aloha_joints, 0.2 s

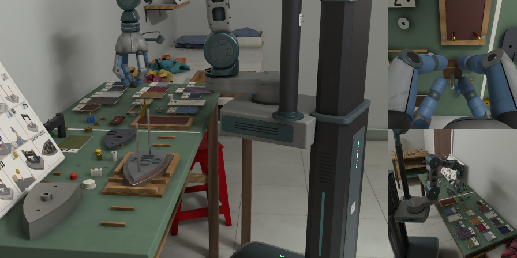R joints -27 -3 -4 122 1 61 -40, 459 216 140, 1 -1 -100, 36 93 0, 29, tips 0 -23 157, 23 0 157, 0 25 157, -25 0 157. Torso joints 581. Base. Camera -601 1477 493, 52 -80 -31, -84 -54 -2
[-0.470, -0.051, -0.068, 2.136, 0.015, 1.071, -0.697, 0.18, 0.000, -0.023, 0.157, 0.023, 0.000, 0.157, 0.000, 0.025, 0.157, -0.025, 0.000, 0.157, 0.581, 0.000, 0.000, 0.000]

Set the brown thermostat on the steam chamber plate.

[-0.585, -0.074, -0.110, 2.144, 0.003, 1.111, -0.549, 0.09, 0.000, -0.012, 0.152, 0.007, 0.001, 0.149, -0.001, 0.006, 0.148, -0.007, 0.001, 0.148, 0.581, 0.000, 0.000, 0.000]
